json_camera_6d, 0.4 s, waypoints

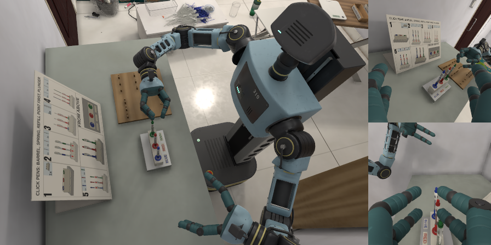R -92 -29 747, 24 94 -25, -96 18 -22, 21, tips 18 -19 131, 19 18 131, -19 18 131, -19 -19 131. L 36 197 547, -82 -39 42, 49 -86 15, 112, tips 19 66 131, 19 -66 131, -19 -66 131, -19 66 131. Base. Camera 875, 12 -45 -88
{"right": {"position": [-0.092, -0.029, 0.747], "rotation": [0.164, -0.288, -0.943, -0.958, 0.183, -0.222], "gripper": 0.021, "thumb": [0.018, -0.019, 0.131], "index": [0.019, 0.018, 0.131], "middle": [-0.019, 0.018, 0.131], "ring": [-0.019, -0.019, 0.131]}, "left": {"position": [0.036, 0.197, 0.547], "rotation": [-0.308, -0.325, -0.894, 0.487, -0.861, 0.145], "gripper": 0.112, "thumb": [0.019, 0.066, 0.131], "index": [0.019, -0.066, 0.131], "middle": [-0.019, -0.066, 0.131], "ring": [-0.019, 0.066, 0.131]}, "base": [0.000, 0.000, 0.000]}

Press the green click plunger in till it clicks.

{"right": {"position": [-0.085, -0.098, 0.748], "rotation": [0.105, -0.086, -0.991, -0.994, -0.021, -0.104], "gripper": 0.060, "thumb": [0.018, -0.038, 0.131], "index": [0.019, 0.038, 0.131], "middle": [-0.019, 0.038, 0.131], "ring": [-0.019, -0.038, 0.131]}, "left": {"position": [0.037, 0.198, 0.548], "rotation": [-0.307, -0.326, -0.894, 0.487, -0.861, 0.147], "gripper": 0.112, "thumb": [0.019, 0.066, 0.131], "index": [0.019, -0.066, 0.131], "middle": [-0.019, -0.066, 0.131], "ring": [-0.019, 0.066, 0.131]}, "base": [0.000, 0.000, 0.000]}
